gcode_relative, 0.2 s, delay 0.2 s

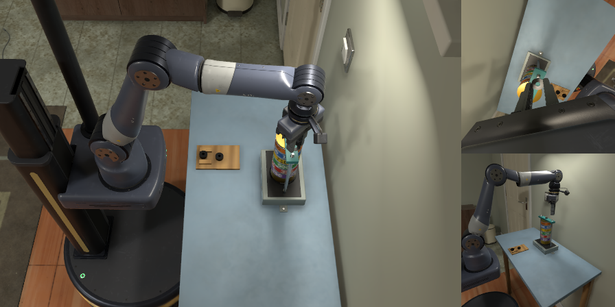R 550 -81 308, 0 1 -100, -76 -65 -1, 23. Base. Camera 390 -737 1284, 0 54 -84, 100 1 1

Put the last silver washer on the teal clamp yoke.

G91 G1 X-0.2 Y1.1 Z-3.8 A0.0 B0.0 C0.0 S15.7
